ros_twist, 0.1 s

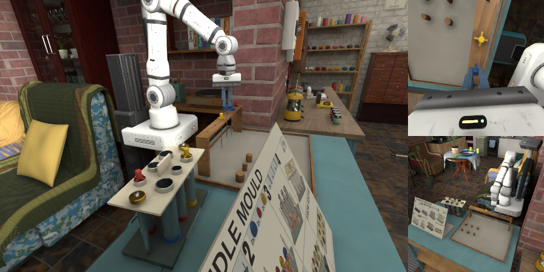R 416 -38 206, 0 0 -100, -97 -24 0, 12. Base. Camera 667 -841 416, -38 84 -39, 92 40 -5

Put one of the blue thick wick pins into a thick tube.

twist: {linear: {x: 0.003, y: 0.002, z: 0.219}, angular: {x: 0.00, y: 0.00, z: 0.00}}
gripper: {position: 0.000}
cmd_vel: {linear: {x: 0.000, y: 0.000}, angular: {z: 0.00}}
